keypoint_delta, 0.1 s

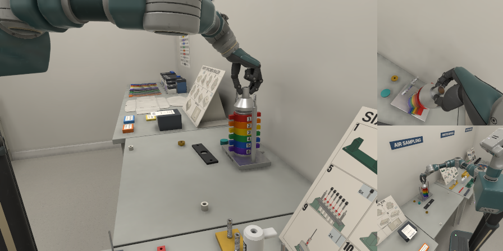R 176 149 796, 0 100 0, 98 0 19, 17, tips 15 32 123, 24 63 125, 6 64 124, -10 42 56, -22 42 51. Base. Camera 388, -2 31 95, 100 5 0

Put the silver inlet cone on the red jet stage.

R500511500514500503486500497t501515495i498491497m499492497r500500500l501499500 B500500500
